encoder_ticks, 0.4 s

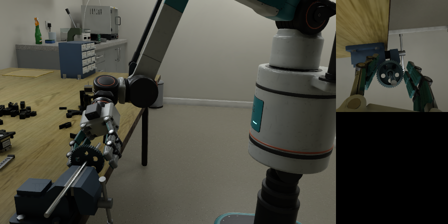R joints -22 73 157 66 77 117, 602 478 78, -13 91 -40, -94 1 34, 71. Torso joints 146. Camera 415 1008 362, 5 -95 -30, -100 -7 4
1794,2882,3829,2800,2927,3380,71,146

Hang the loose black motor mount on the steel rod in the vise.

1794,2882,3829,2800,2926,3380,88,147
